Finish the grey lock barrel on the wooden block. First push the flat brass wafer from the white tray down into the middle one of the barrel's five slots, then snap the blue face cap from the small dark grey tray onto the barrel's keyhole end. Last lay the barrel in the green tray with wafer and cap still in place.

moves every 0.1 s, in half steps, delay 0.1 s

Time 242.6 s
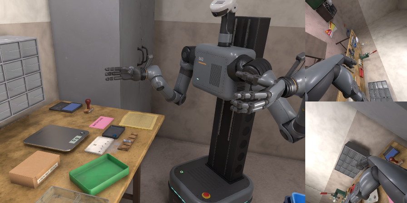C521 R462570521464485408407509535096t517487622i529606624m506607625r482607621e544631611 L567551417404490526528461588096t517513622i529394624m506393625r482393621e654613475

hold
R500494500 L500494500
R500480500e498482500 L500480500e500482498
R500464500e500464500 L500464500e500464500
R500454500e500456498 L500454502e500456500
R500454500e498458498 L500452502e500456498
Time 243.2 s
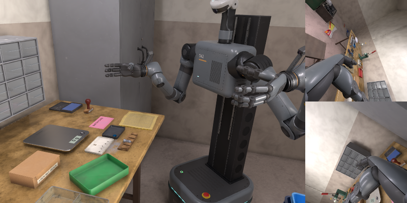C521 R462564521464485408407509535096t517487622i529606624m506607625r482607621e543627611 L567545417404490526528461588096t517513622i529394624m506393625r482393621e654609474

R500458500e500460500 L500458500e500458500
R500470500e508460504 L500470498e500464508
hold
hold
R500500500
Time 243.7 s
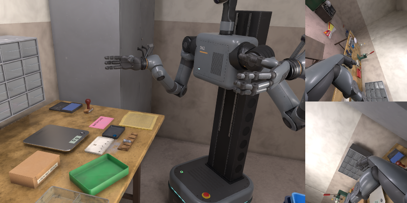C521 R462556521464485408407509535096t517487622i529606624m506607625r482607621e544617611 L567537417404490526528461588096t517513622i529394624m506393625r482393621e653599475

hold
hold
hold
Rm500493500r500499500
Rm500467495r502480501
Rm500445474r504449488
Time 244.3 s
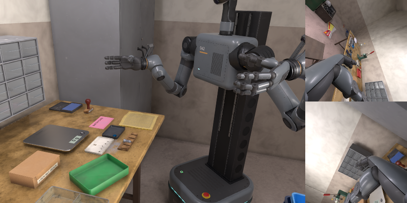C521 R462556521464485408407509535096t517487622i529606624m506602625r482605621e544617611 L567537417404490526528461588096t517513622i529394624m506393625r482393621e654600475

Ri500499500m500450458r505438458
Rm500473462r503460449
Rr500486462
Rm500497492
Rm500500495r500500495
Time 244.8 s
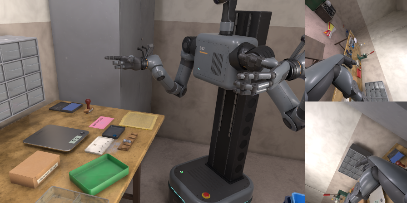C521 R462556521464485408407509535071t517487622i529605624m506544580r487540570e544617611 L567537417404490526528461588096t517513622i529394624m506393625r482393621e654600475

Rm500500496
Lm500507500r500502500
Lm500533495r502520501
Lm500555474r504551488
Li500501500m500550458r505561459
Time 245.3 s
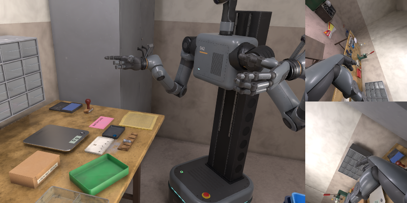C521 R462556521464485408407509535071t517487622i529605624m506544575r487540567e544617611 L567537417404490526528461588091t517513622i529394624m506417622r483407622e654600475

Lm500527462r503542450
hold
Lm500502493
Lm500500495r500500494
Lm500500496r500499496
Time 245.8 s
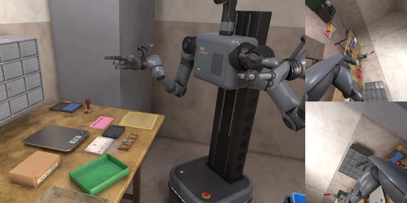C521 R462556521464485408407509535071t517487622i529605624m506544575r487540567e544617611 L567537417404490526528461588071t517513622i529395624m506456579r487461571e654600475

R502502490504498500500 Lr500499497
R506510468512492502500
R511522436522482506500e464492494
R517536408534474512500e450488489
R525552388546468518500e432480487 L500500500
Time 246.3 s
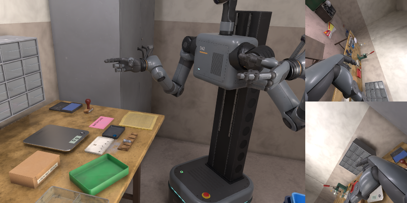C521 R464560511473496404404503527071t517487622i529605624m506544575r487540567e539616610 L567537417404490526528461588071t517513622i529395624m506456575r487460567e654599475

R531568378556462521500e416468485
R531582380566458527500e406458483
R523596394572458533500e402446481
R509606416576458539500e400434481
R489608444578458541500e404426481
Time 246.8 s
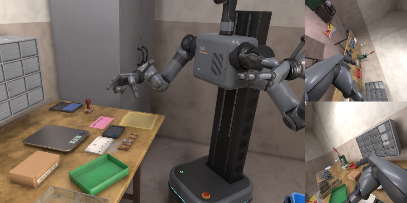C521 R472583479502550413405474483071t517487622i529605624m506544575r487540567e517607605 L567537417404490526528461588071t517513622i529395624m506456575r487460567e654599475

R466600474576462541500e414420483
R442586499570468539500
R428566519564472533500
R424544531554478527500
R426526535544484524500
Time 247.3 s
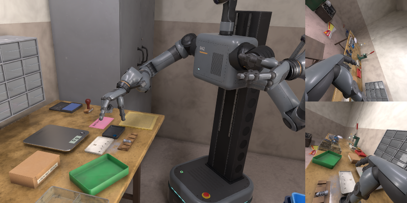C521 R459609477496593463429471436071t517487622i529605624m506544575r487540567e495585600 L567537417404490526528461588071t517513622i529395624m506456575r487460567e654600475

R440512531534488518500e472448494
R460504522522492510500e482462498
R478500512510496504500e492480500
hold
hold
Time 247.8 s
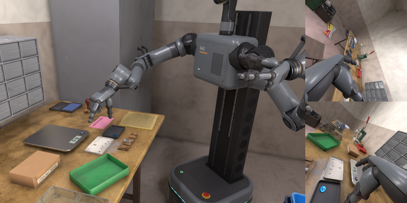C521 R447612484487598484438479424071t517487622i529605624m506544575r487540567e488573599 L567537417404490526528461588071t517513622i529395624m506456575r487460567e654599475

R502500500
hold
L500498500
L496492502502502504500
L490482504506504512500e492504496
L484472504510506522500e488506494
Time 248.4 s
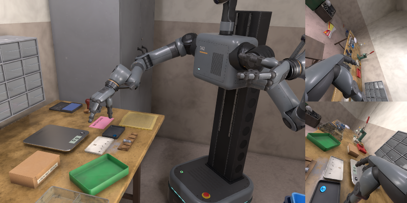C521 R447612484487598484438479424071t517487622i529605624m506544575r487540567e488573599 L566536417404489527529461587071t517513622i529395624m506456575r487460567e653599475

L478458504514508532500e484506490
L476446504520510540500e478508488
L478436504527514548500e472508486
L480428498535516554500e466510484
L484424490543518558500e460508480
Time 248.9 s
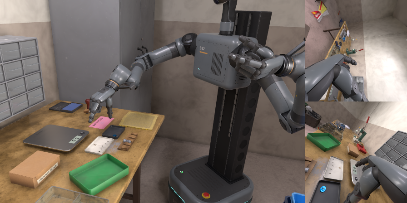C521 R447612484487598484438479424071t517487622i529605624m506544575r487540567e488573599 L561523419416454530550460577071t517513622i529395624m506456575r487460567e648601472

L486426480551522563500e456508480
L488436466561526565500e454508478
L487448450571528565500e448508479
L479466436577530563500e444504479
L465488426585532559500e444500479
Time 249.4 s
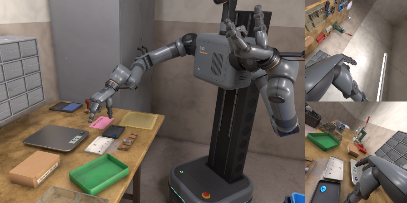C521 R447612484487598484438479424071t517487622i529605624m506544575r487540567e488574599 L559502410464407505585469541071t517513622i529395624m506456575r487460567e636603466

L447514419593536553500e442498477
L425542421599536547500
L401570433602536537500
L379592451604536529500e442488479
L364610477602534519500e440486481
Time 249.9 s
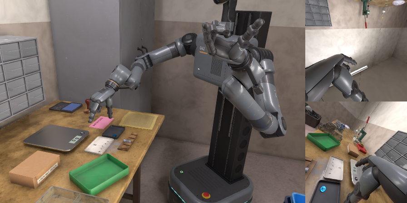C521 R447612484487598484438479424071t517487622i529605624m506544575r487540567e488573599 L542510387496428431600500495071t517513622i529395624m506456575r487460567e619602459

L350626506602532509500e444480481
L348636534600528499500e446474477
L349646562600526489500e444468473
L359650581598520483500e446460471
L383646591594512477500e448452469
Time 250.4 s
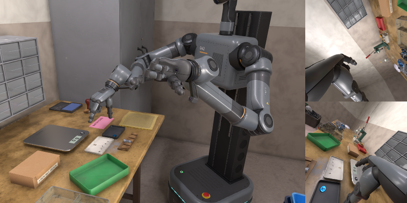C521 R447612484487598484438479424071t517487622i529605624m506544575r487540567e488574599 L502548390476512404595521479071t517513622i529395624m506456575r487460567e603597454

L417632585582500471500e454450470
L449618577572492469500e458450474
L475598560558484469500e466454478
L495582548546480470500e472460482
L506564536534480474500e478466486
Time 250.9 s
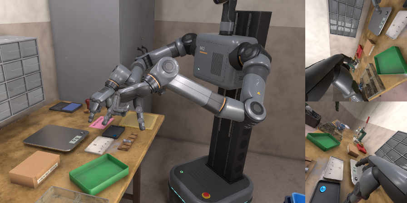C521 R447612484487598484438479424071t517487622i529605624m506544575r487540567e488573599 L481585413491578438600507495071t517513622i529395624m506456575r487460567e590584447

L510546524526482478500e482472490
L512532518520484482500e486478494
L510520512512488488500e492484496
L504510504506494494500e496492498
hold
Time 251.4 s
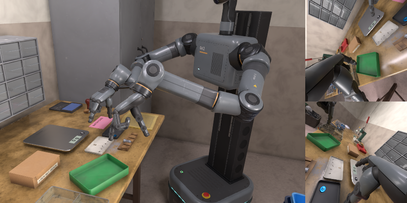C521 R447612484487598484438479424071t517487622i529605624m506544575r487540567e488573599 L485597420516589457599487510071t517513622i529395624m506456575r487460567e586577445

hold
hold
hold
R500502496t500501500i500497501 Lt500499500i500503501
R500504492502498500500t500505501i499494501 Lt500495501i499506501
R500504488504494498500t500506502i499493501 Lt500494502i499507501
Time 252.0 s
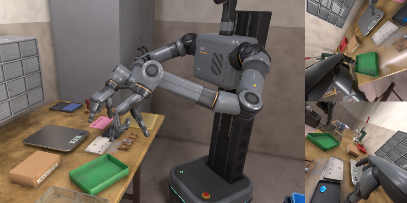C521 R447612484487598484438479424071t517487622i529604624m506544575r487540567e489574599 L485598420517589458598486511071t517513622i529396624m506456575r487460567e585577445

R498504486504494498500t500508503i499492502r500500499 Lt500492503i499508502m500500499r500500499
R498506484504494498500t500525504i498476502m500500497r500500497 Lt500475504i498524502m500500497r500500498
R500506484504494498500t500502500i500496500m500501500r500500499 Lt500498500i500504500m500500499r500499500
R500506486504494498500t500501498m500500501r500500501 Lt500499498m500500501r500500501
R500506486504494498500i501506498 Li501494498r500500501
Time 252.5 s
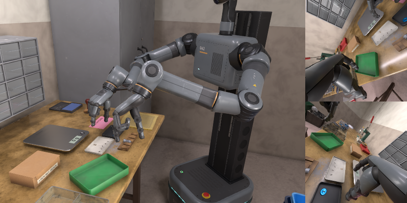C521 R447614480490599487442484420042t517506626i527584627m506544573r487540565e488572594 L485598420517589458598486511042t517494626i527416627m506456573r487460566e585577445

R500506484504494498500t500504496i500499498 Lt500496496i500501498
R498506484504494498500t500504496i500494494 Lt500496496i500506494
R498504484504494498500t500506493i500495493 Lt500494493i500505493
R498506486504494498500t500507490i500494490 Lt500493490i500506490
R500506486504494498500t500508489 Lt500492489
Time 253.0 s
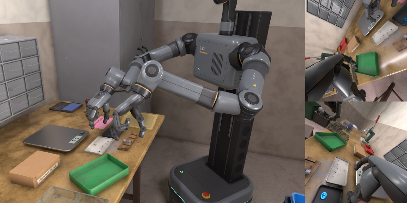C521 R446615476493599490446488416042t517506620i527585620m506544575r487540567e488570588 L485598420517589458598486511041t517494620i527415620m506456575r487460567e585577445

R500506486504494498500t500505492i500494492 Lt500495492i500506492
R498506486502494498500t500504495 Lt500496495
R500504484502494498500t500506498i500494497 Lt500494498i500506497
R498504484504494498500i499494499 Li500506499
R498506484504494498500t500507500i499493500 Lt500493500
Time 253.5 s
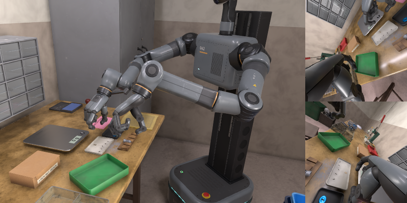C521 R446617472495600493451492413027t517516608i527576609m506544575r487540567e489568582 L485598420517589458598486511027t517484608i527424609m506456575r487460567e585577445

R500506486504494498500t500510500 Lt500497500i500505500
R500508486504494496500t500509500i499494500 Lt500498500i500505500
R498508484504494498500t500507500i500495500 Lt500499500i500505500
R498508482504494498500t500505500i500495500 Lt500498500
R498510484504496498500t500504500i500495500 Lt500497500
